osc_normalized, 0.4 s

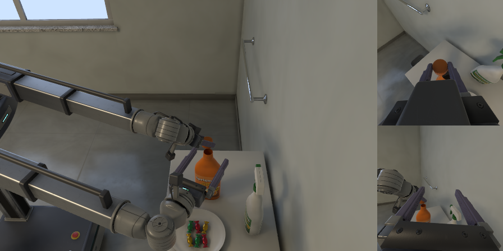R 937 -259 447, 42 91 0, 91 -42 0, 80. L 930 -26 279, 47 53 -70, 74 -67 0, 39. Camera 934 -824 1065, -6 75 -66, 100 5 -3

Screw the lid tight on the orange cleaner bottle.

[0.001, -0.002, -0.001, 0.000, 0.000, 0.000, -1.00, 0.019, -0.106, -0.001, 0.000, 0.001, 0.060, 0.20]
